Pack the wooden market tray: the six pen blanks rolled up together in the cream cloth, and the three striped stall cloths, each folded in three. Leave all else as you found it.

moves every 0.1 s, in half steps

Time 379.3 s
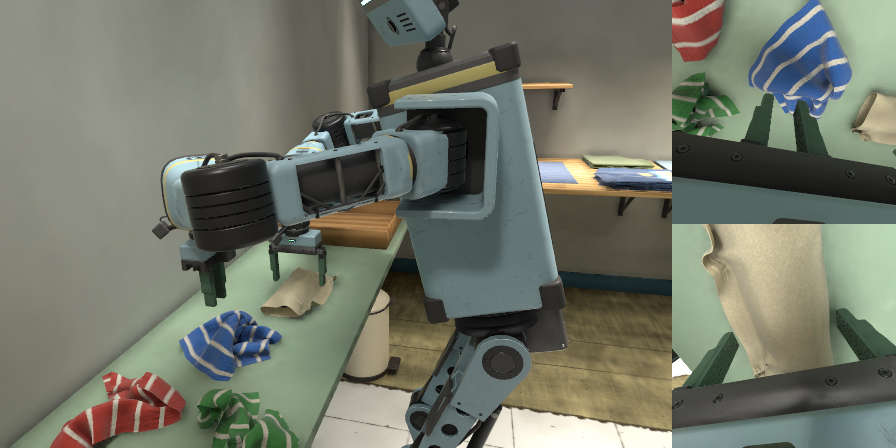C519 R472629519501600501404500529110e495547587 L439604452500600500528500596024e468537382

R500510500
R500512500
R500512500
R500512500
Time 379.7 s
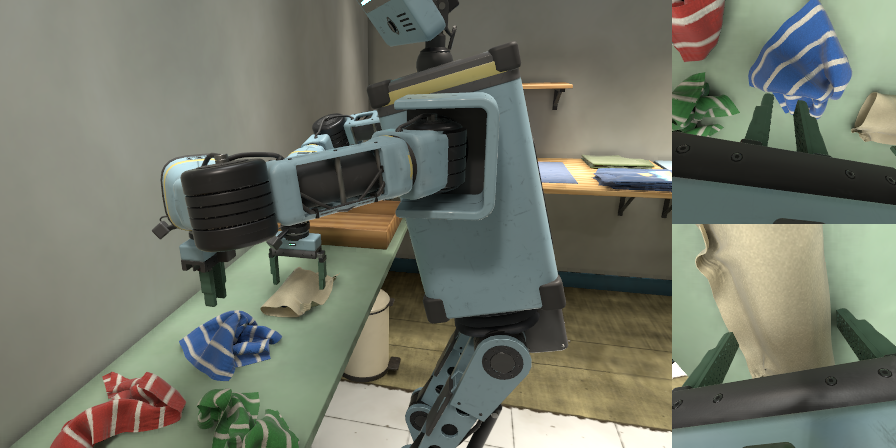C519 R472631519500600501404500529110e495548586 L439604452500600500528500596024e468537382

R500512500
R500510500
R500510500
R500512500
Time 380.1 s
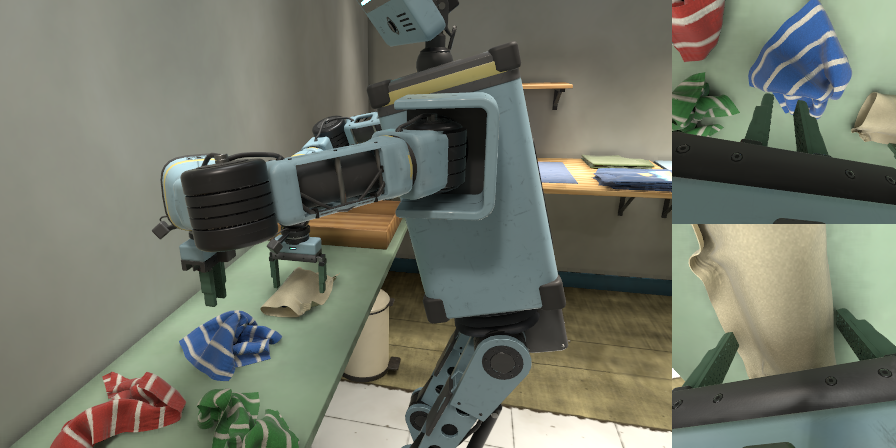C519 R472633519501600501404500529110e495550586 L439604452500600500528500596024e468537382

R500512500
R500510500
R500510500e498500498
R500508500e498498498
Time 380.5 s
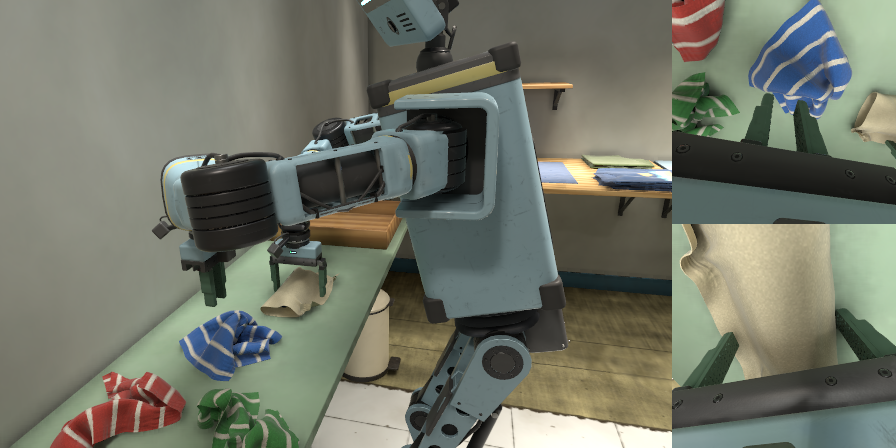C519 R472636519500600501404500529110e495551585 L439604452500600500528500596024e468537382

R500504500
hold
hold
hold
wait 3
